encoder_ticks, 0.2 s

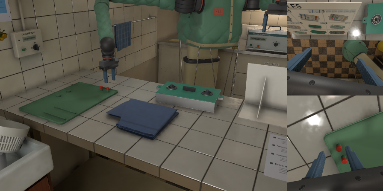R joints 75 118 -107 118 -98 60 -38, 293 -769 86, 0 1 -100, 63 -77 0, 50. L joints 93 32 -82 114 -84 98 -151, 657 3 398, 0 0 -100, -81 -59 0, 110. Torso joints 855. Base. Camera 1707 -850 589, -90 18 -40, 20 98 0
2899,3386,835,3387,933,2728,1614,50,3108,2406,1117,3340,1095,3160,329,110,855,0,0,2048

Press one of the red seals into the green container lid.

2897,3379,811,3364,927,2700,1605,50,3108,2407,1117,3340,1094,3160,329,110,855,0,0,2048
